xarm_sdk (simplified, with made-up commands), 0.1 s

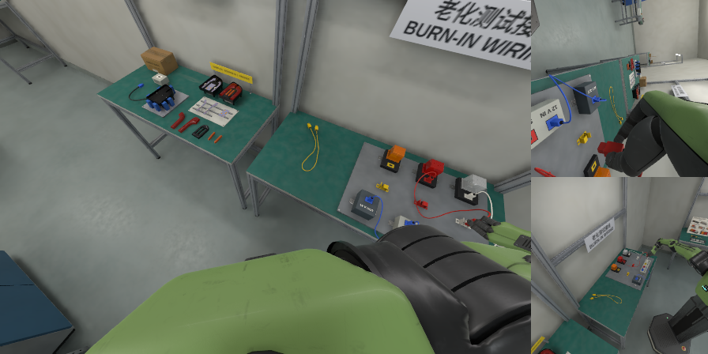R 138 -706 242, 64 -31 -71, 46 89 3, 7, tips 17 30 124, 16 58 126, 7 45 62, -11 43 56. Base. Camera 115 -13 812, 48 -9 -87, -18 -98 0
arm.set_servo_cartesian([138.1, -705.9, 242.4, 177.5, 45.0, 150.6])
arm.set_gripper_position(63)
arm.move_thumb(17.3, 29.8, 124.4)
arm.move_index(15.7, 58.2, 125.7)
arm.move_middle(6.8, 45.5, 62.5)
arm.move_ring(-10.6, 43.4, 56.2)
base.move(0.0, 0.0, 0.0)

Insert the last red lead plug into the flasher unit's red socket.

arm.set_servo_cartesian([138.5, -707.7, 214.3, 175.6, 45.3, 142.6])
arm.set_gripper_position(0)
arm.move_thumb(17.3, 38.6, 122.3)
arm.move_index(17.0, 49.0, 122.7)
arm.move_middle(6.7, 45.1, 62.6)
arm.move_ring(-10.3, 43.1, 55.5)
